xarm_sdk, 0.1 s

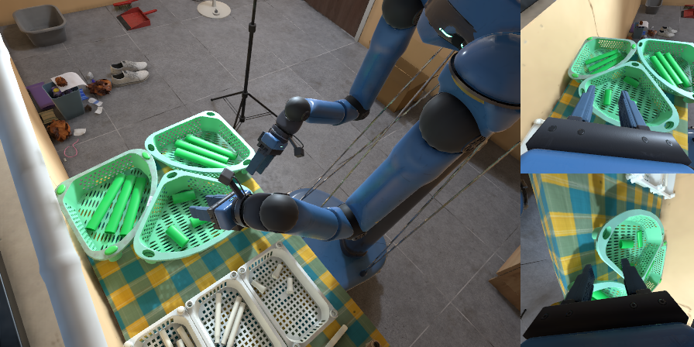R 409 67 134, 43 49 -76, 47 59 65, 50. L 532 288 260, 71 -32 -62, -57 -78 -25, 44. Base. Camera 457 650 922, -7 -58 -81, -99 -6 13
right.set_servo_cartesian([409.4, 66.7, 134.3, 139.2, 1.5, 140.1])
right.set_gripper_position(455)
left.set_servo_cartesian([532.1, 288.1, 260.1, -158.1, -47.8, -52.6])
left.set_gripper_position(394)
base.move(0.0, 0.0, 0.0)

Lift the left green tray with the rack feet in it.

right.set_servo_cartesian([409.4, 66.7, 118.8, 139.2, 1.5, 140.1])
left.set_servo_cartesian([532.3, 288.1, 244.6, -158.1, -47.8, -52.5])
